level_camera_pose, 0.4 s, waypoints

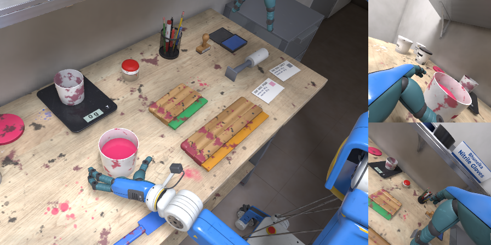R 255 446 778, 0 100 0, -74 0 67, 96, tips 15 -12 123, 21 106 124, 4 106 125. L -69 720 443, -32 34 89, 94 0 34, 96, tips 15 30 112, 21 -122 114, 4 -122 115. Camera 786, 11 76 64, 99 -14 0
R564611445500600500426500567096t500500500i500500500m500500500 L483680361468534589594500534096t500500500i500500500m500500500

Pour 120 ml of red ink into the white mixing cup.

L479684370468535588594500534096t500491505i500509504m500505502
